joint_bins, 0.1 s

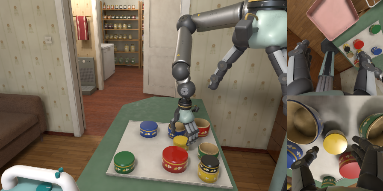R joints 59 79 -104 113 -50 -22 26, 313 -420 73, 0 0 -100, -1 100 0, 90, tips 0 -55 145, 23 53 146, 0 53 147, -23 53 147. L joints 123 -10 -118 69 -70 41 -101, 554 -85 441, 0 0 -100, 0 -100 0, 126, tips 0 76 145, 23 -74 147, 0 -74 147, -23 -74 147. Torso joints 900. Base. Camera 932 54 564, -59 -73 -36, -78 63 0

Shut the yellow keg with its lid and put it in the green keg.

126 126 127 125 131 128 127 165 128 128 128 128 126 128 128 125 128 128 125 128 128 128 128 128 128 128 128 255 128 128 128 128 128 128 128 128 128 128 128 128 128 128 128 128
